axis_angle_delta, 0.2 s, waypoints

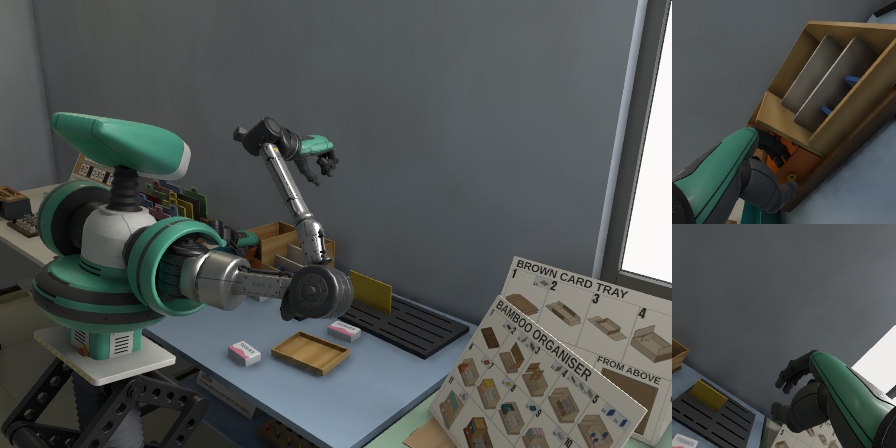R 399 -268 1255, 50 0 -87, 87 1 50, 18, tips 15 30 124, 24 63 125, 7 63 125, -10 41 66, -21 39 59. L 650 282 817, 35 28 -90, -94 13 -32, 26, tips 15 -26 124, 24 -67 125, 6 -67 125, -10 -41 62, -22 -40 56. Base. Camera -564 -1164 1605, 71 62 -33, 67 -75 1

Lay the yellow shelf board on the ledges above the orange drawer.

right position: 0.0 0.0 0.0; gripper: 1.8; thumb: 0.0 0.1 0.0; middle: 0.0 -0.1 0.0; ring: 0.0 0.0 0.0; little: 0.0 0.0 0.0
left gripper: 2.7; thumb: 0.0 0.0 0.0; index: 0.0 0.0 0.0; middle: 0.0 0.0 0.0; ring: 0.0 0.1 0.4; little: 0.1 0.1 0.4
base: 0.0 0.0 0.0
